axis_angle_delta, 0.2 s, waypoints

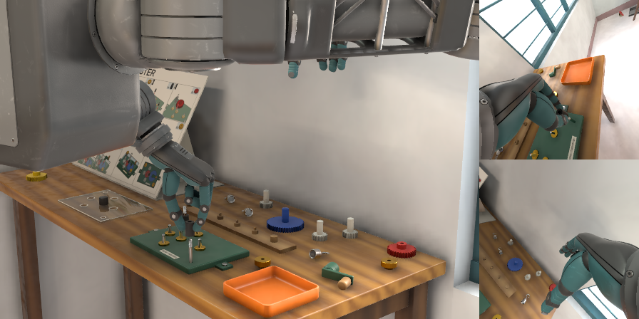R 514 -130 1134, 0 0 -100, 100 0 0, 96, tips 15 -12 123, 21 106 124, 4 106 125, -13 107 122. L 349 3 882, 1 0 -100, -39 92 -1, 4, tips 17 -33 124, 17 -58 125, 7 -45 63, -10 -43 56. Base. Camera -546 -700 1278, 80 54 -24, 56 -83 -1

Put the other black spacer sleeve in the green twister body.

right position: 0.0 0.0 0.0
left position: -0.1 0.0 -1.3; rotation: -0.23 -0.97 -0.05 0.7; gripper: 0.0; thumb: 0.0 -1.4 -0.4; index: 0.2 1.3 -0.5; middle: 0.0 0.0 0.0; ring: 0.0 0.0 0.0
base: 0.0 0.0 0.0
